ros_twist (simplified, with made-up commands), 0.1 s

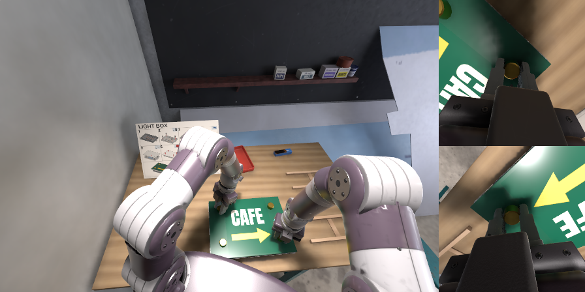R 316 -125 83, -1 -1 -100, 12 99 -1, 26. L 351 132 84, -25 12 -96, 59 80 -5, 26. Base. Camera 20 26 796, 68 23 -70, 32 -95 0

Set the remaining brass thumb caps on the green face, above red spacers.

right_twist: {linear: {x: -0.001, y: -0.010, z: -0.014}, angular: {x: 0.00, y: 0.00, z: 0.00}}
right_gripper: {position: 0.016}
left_twist: {linear: {x: -0.004, y: -0.003, z: -0.017}, angular: {x: 0.00, y: 0.00, z: 0.00}}
left_gripper: {position: 0.016}
cmd_vel: {linear: {x: 0.000, y: 0.000}, angular: {z: 0.00}}
